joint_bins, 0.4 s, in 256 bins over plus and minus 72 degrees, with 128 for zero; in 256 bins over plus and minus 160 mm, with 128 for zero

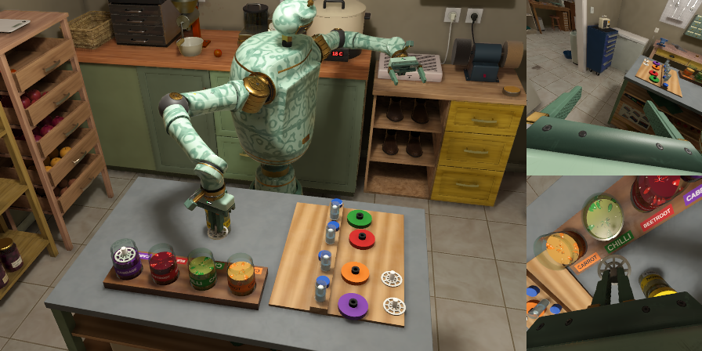R joints 67 116 -76 91 130 -93 -88, 215 -678 174, -1 0 -100, -100 -3 1, 12. L joints -44 73 52 114 -57 54 -77, 433 375 266, 60 -72 -34, -76 -65 1, 110. Torso joints 341. Base. Camera 939 -1508 1125, -45 68 -58, 84 53 -3

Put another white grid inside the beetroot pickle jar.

134 127 117 97 134 126 96 1 128 128 128 128 128 128 128 255 128 128 128 128
